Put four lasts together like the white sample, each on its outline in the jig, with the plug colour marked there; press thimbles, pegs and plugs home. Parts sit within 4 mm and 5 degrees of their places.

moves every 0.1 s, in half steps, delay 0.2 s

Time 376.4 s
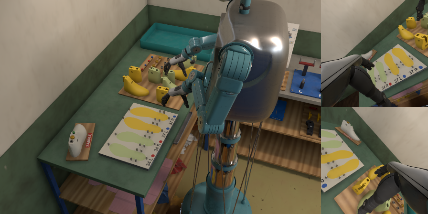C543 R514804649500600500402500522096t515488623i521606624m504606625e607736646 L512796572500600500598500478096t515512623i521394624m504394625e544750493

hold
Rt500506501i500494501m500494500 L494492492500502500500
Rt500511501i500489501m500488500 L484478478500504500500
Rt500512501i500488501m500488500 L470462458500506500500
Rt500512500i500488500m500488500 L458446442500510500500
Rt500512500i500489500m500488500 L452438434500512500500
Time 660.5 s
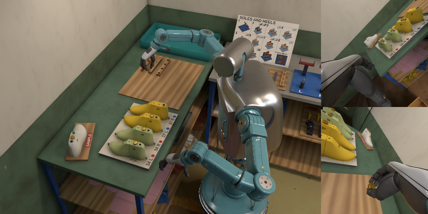C543 R473819683500600500410501455015t515531624i524561626m506562625e562784711 L508816483500600500591500458096t515512623i521394624m504394625e591793444

R523500390498480500500
R527500390500482500500
R531500392500484500500
R532498394498484500500
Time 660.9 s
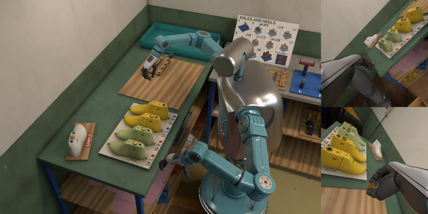C543 R476819659500600500419500442015t515531624i524561626m506562625e556786709 L508816483500600500591500458096t515512623i521394624m504394625e590793444

R534500394498484498500e454508476
R534500394500484498500e450506472
R532504402500486500500
R530508414498488500500
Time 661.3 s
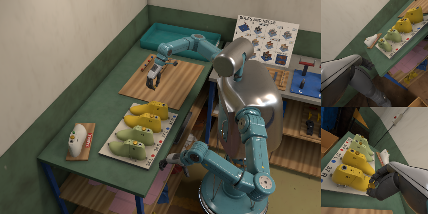C543 R483819636500600500426500433015t515531624i524561626m506562625e547788705 L508816483500600500591500458096t515512623i521394624m504394625e590793444

R520518444498492500500
R508522474
R502516494
R500506500
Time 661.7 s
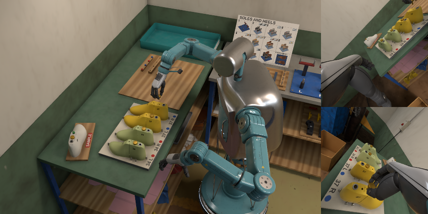C543 R489820620500600500432500427015t515531624i524561626m506562625e538791699 L508816483500600500591500458096t515512623i521394624m504394625e591792444

hold
hold
hold
hold
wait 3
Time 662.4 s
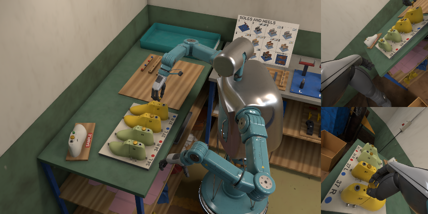C543 R489823618500600499432500426015t515531624i524561626m506562625e538792699 L508816483500600500591500458096t515512623i521394624m504394625e591792444

R500502500498500498500
R500506500496500498500
R500508500494500498500
R500508500494500498500
R500510500494500498500
R500510500494500498500
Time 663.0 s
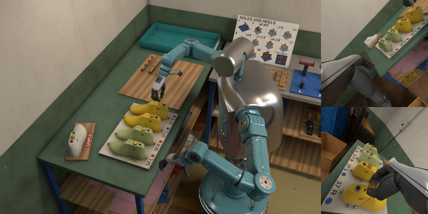C543 R489824618502600497432499426015t515531624i524561626m506562625e539792699 L508816483500600500591500458096t515512623i521394624m504394625e591792444

R500512500
R500514500
R500512500500510500500
R500508500500520500500
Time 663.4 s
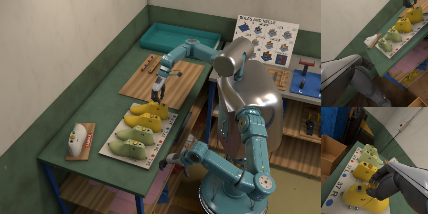C543 R490826618503600493432497427015t515531624i524561626m506562625e541793700 L508816483500600500591500458096t515512623i521394624m504394625e591792444

R502504500500524500500
R502504500500526500500
R500502500500526500500
R500502500500524500500
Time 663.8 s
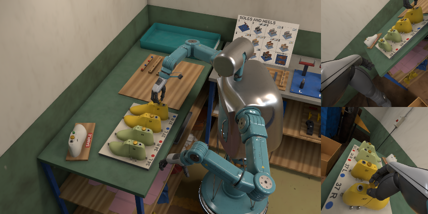C543 R489828618502600493426497433015t515531624i524561626m506562625e541794700 L508816483500600500591500458096t515512623i521394624m504394625e591792444

R500500500500514500500
hold
hold
R500500500500496500500
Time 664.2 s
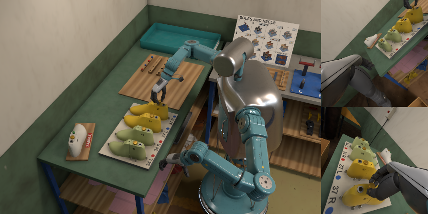C543 R489829618501600493415497448015t515531624i524561626m506562625e540795700 L508816483500600500591500458096t515512623i521394624m504394625e591792444

R500502500500492500500
R500502500500490500500
R500502500500490500500
R500502500500490500500
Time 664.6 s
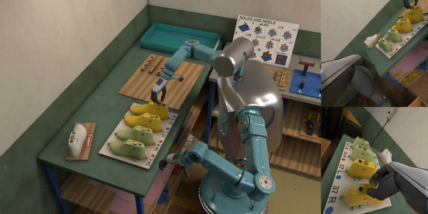C543 R489829618501600493416497446015t515531624i524561626m506562625e541795700 L508816483500600500591500458096t515512623i521394624m504394625e591792444

R500502500500490500500
R500504500500492500500
R500504500500492500500
R500504500500490498500
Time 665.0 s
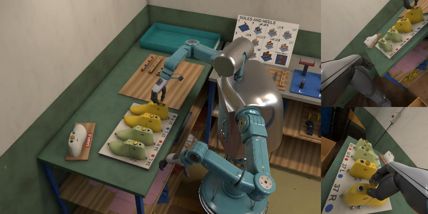C543 R490829618502600493420497439015t515531624i524561626m506562625e541794700 L508816483500600500591500458096t515512623i521394624m504394625e591792444

R500504500500490498500
R500504500500490500500
R500504500500490500500
R500506500500490500500
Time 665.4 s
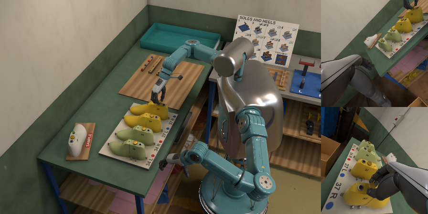C543 R489829618502600493424497435015t515531624i524561626m506562625e541795700 L508816483500600500591500458096t515512623i521394624m504394625e591792444

R500506500500490500500
R500506500500492500500
R502506500500492498500t502509498i499496499m500496499
Rt501503500i500499500m500499500
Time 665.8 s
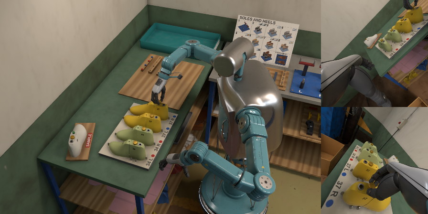C543 R489829618502600493430497429015t515531624i524561626m506562625e541795700 L508816483500600500591500458096t515512623i521394624m504394625e591792444

R500506500t500499500i500501500m500501500
R500506500502500500500t500499500i500501500
Rt499498500i500502500m500502500
Rt500498500i500502500m500503500
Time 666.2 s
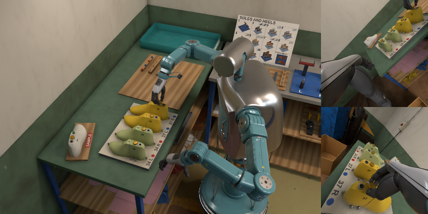C543 R490830618503600493432497426017t516530625i524562626m506562625e541795700 L508816483500600500591500458096t515512623i521394624m504394625e591792444

Rt500495500i500507500m500506500
hold
hold
hold
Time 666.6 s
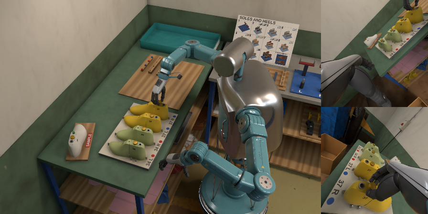C543 R490830618503600494432498426023t516527625i524565626m506566625e541795700 L508816483500600500591500458096t515512623i521394624m504394625e591792444

hold
hold
R500496500
R500480500
R498464498
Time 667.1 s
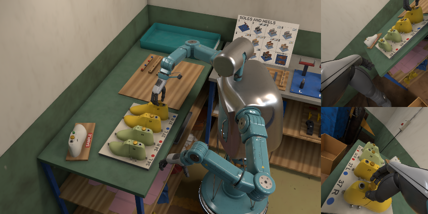C543 R490830618503600494432498427030t516524625i524570626m506569625e541795700 L508816483500600500591500458096t515512623i521394624m504394625e591792444

R486470486506500504500
R478486474512500506500e458492470
R480498476510500504500
R488504488506500502500t499500500
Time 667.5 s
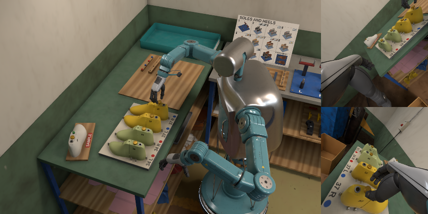C543 R488825616501600496432498426030t516524625i524570626m506569625e539794699 L508816483500600500591500458096t515512623i521394624m504394625e591792444

R496508498
R500512500
R500516500
R500516500
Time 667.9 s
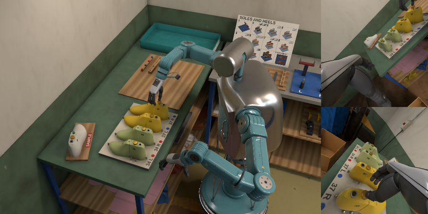C543 R486826614500600500432500426031t515524625i524570626m506569625e534793695 L508816483500600500591500458096t515512623i521394624m504394625e590793444

R500518500
R500518500t500501499i500499499
R500524500
R500528502t501502499
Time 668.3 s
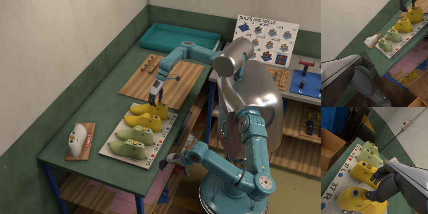C543 R486828614500600500432500426031t515523625i524570626m506569625e534794695 L508816483500600500591500458096t515512623i521394624m504394625e591792444

R500530502
R500526500
R500526500t501501501
hold
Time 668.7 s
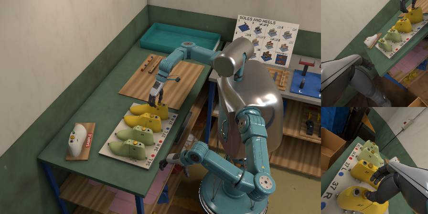C543 R486830614500600501432500426030t515524623i524569625m506569625e534795695 L508816483500600500591500458096t515512623i521394624m504394625e590793444

hold
R500508502
R500486502
R500456500
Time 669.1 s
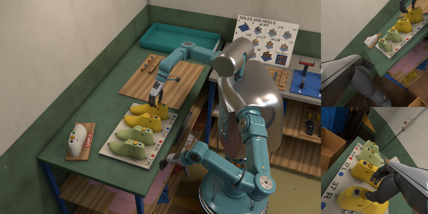C543 R486830614500600501432501426030t515524624i524569625m506569625e534795695 L508816483500600500591500458096t515512623i521394624m504394625e591793444

R502434500
R502440500t500499500
R498458500
R498480498
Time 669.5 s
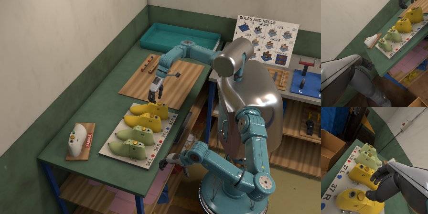C543 R486820614500600501432500426029t516525624i524569625m506569625e533792694 L508816483500600500591500458096t515512623i521394624m504394625e590793444

hold
hold
hold
B502496505
B507487519
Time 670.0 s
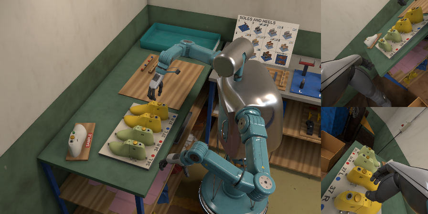C543 R486817614500600500432500426030t515524624i524569625m506569625e532790694 L508816483500600500591500458096t515512623i521394624m504394625e591792444

B514477535
R498502504 B518471544
B517472541
B511481528
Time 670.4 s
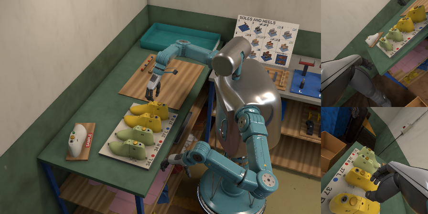C543 R481816612500600501437500423030t515524624i524569625m506569625e522790694 L510816483500600500593500464096t515512623i521394624m504394625e595793448

R502498498
hold
hold
hold
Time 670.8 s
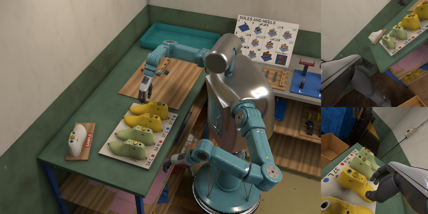C543 R472817609500600500444500417030t515524624i524569625m506569625e507790694 L513816483500600500596500472096t515512623i521394624m504394625e600793455

hold
hold
R498500522500506500500t500502500m500498500
R494500550500514500500m500499500
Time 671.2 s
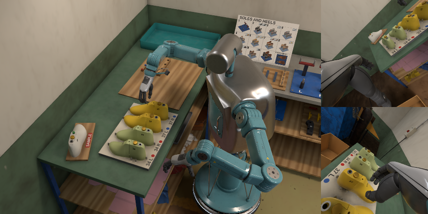C543 R472817608500600500443500418030t515524624i524569625m506569625e507790694 L513816482500600500596500472096t515512623i521394624m504394625e600793455

R492500578500524500500t500506499i499498500m500497499
R490500598500530500500t500502500i500497500m500498500
R487500610500534500500t500503499i500499500m500498499
R487500614500534500500t499500500i500499500m500499500
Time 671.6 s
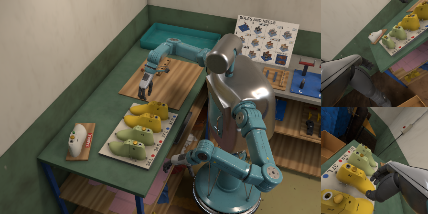C543 R472816615500600500438500422028t516526624i524569625m506568625e513789700 L513816482500600500596500472096t515512623i521394624m504394625e600793455

R487500614500534500500t500501500
R487500612500534500500t500504500i500498500m500498500
R487500612500534500500t500499500i500499500m500500501
R487500614502534500500
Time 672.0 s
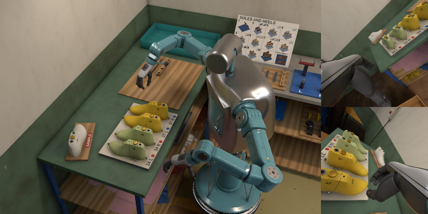C543 R469816641500600500419500442022t515529624i524567625m506566625e530785713 L513816482500600500596500472096t515512623i521394624m504394625e600793455

R487500614502534500500m500501500
R487500612500534500500
R487500612500536500500
R485500614500536500500e540490508
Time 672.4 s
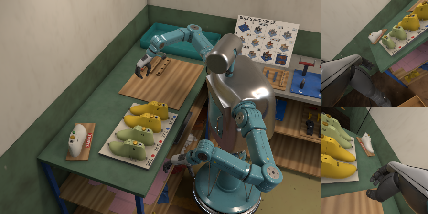C543 R466816666500600500407500464022t515528624i524565625m506566626e545779719 L513816482500600500596500472096t515512623i521394624m504394625e600793455

R487502614502534500500
R487500612502534500500
R487500614500534500500
R487500614500534500500
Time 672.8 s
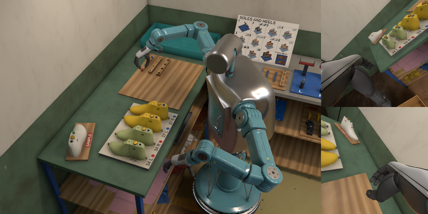C543 R463816690500600500401500489023t515528624i524565625m506566625e554776721 L513816482500600500596500472096t515512623i521394624m504394625e600793455

R487506612502534500500
R487512610502534500500
R488530604502532500500
R488552594502530500500
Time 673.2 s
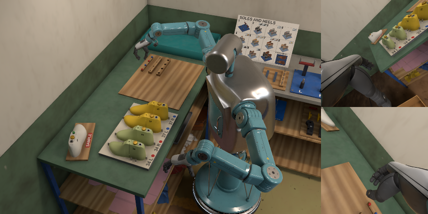C543 R461817711500600499401500511023t515528624i524565625m506566625e556775721 L513816482500600500596500472096t515512623i521394624m504394625e600793455

R492578574502522500500
R494596550500516502500
R496604526
R498600510502504500500
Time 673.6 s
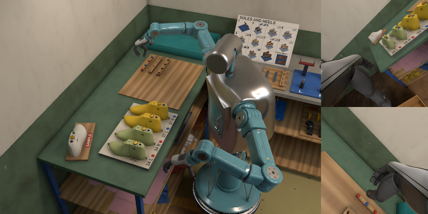C543 R459827734501600500406501534023t515528624i524565625m506566625e554776721 L513816482500600500596500472096t515512623i521394624m504394625e600793455

R500578502
R500552498
R500526500
hold
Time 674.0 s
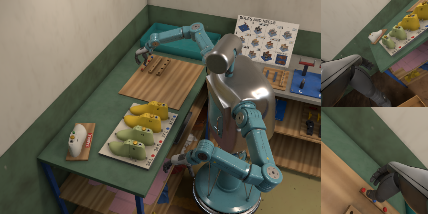C543 R458846738500600500408500538023t515528624i524565625m506566625e550779720 L513816482500600500596500472096t515512623i521394624m504394625e600793455

hold
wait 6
R502500500
hold
hold
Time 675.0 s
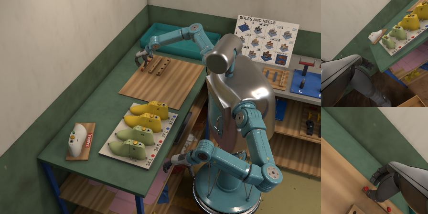C543 R458850738500600500408500538023t515528624i524565625m506566625e549779720 L513816482500600500596500472096t515512623i521394624m504394625e600793455

hold
R500518498
R500534498498498500500
R500536500
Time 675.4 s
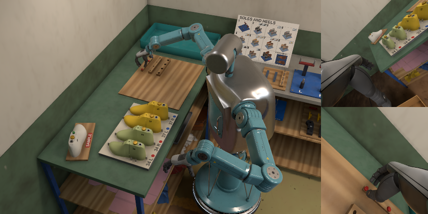C543 R458851738500600500408500539023t515528624i524565625m506566625e549779720 L513816482500600500596500472096t515512623i521394624m504394625e600793455

R500526502
R500514500
hold
hold
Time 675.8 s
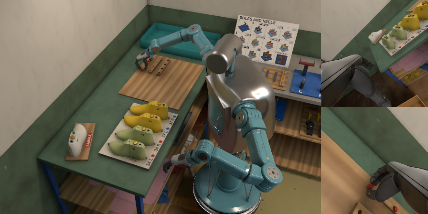C543 R458857737500600499407500538023t515528624i524565625m506566625e547781720 L513816482500600500596500472096t515512623i521394624m504394625e600793455

Rt500501500i500498500m500498500
Rt500504500i500496500m500495500
hold
Ri500496500m500495500
Rt500503500i500496500m500495500
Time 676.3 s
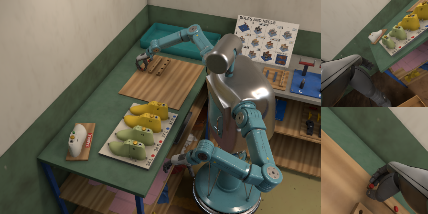C543 R458857737500600499407500538018t515530624i524563625m506563625e547781720 L513816482500600500596500472096t515512623i521394624m504394625e600793455

Ri500496500m500501500
Rt500503500i500496500
Rt500503500i500495500
Rt500503501i500495500
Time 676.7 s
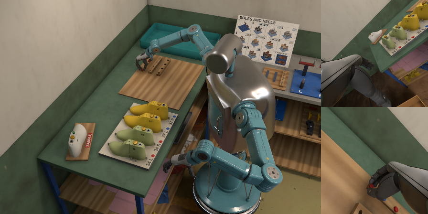C543 R458857737500600499407500538012t515533624i524559625m506561625e547781720 L513816482500600500596500472096t515512623i521394624m504394625e600793455

Rt500503501i500494500
Rt500499500i499499500m500499500
Rt500504498i499497498m500497499
Rt500507497i498496498m500496499
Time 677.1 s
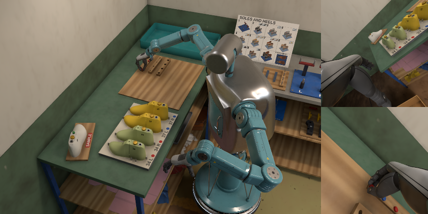C543 R458857737500600499407500538008t515535625i525555626m506562625e547781720 L513816482500600500596500472096t515512623i521394624m504394625e600793455

Rt501510497i499494498m500496498
Rt501508498
Ri499493498m500496499
Rt500507498m500495499
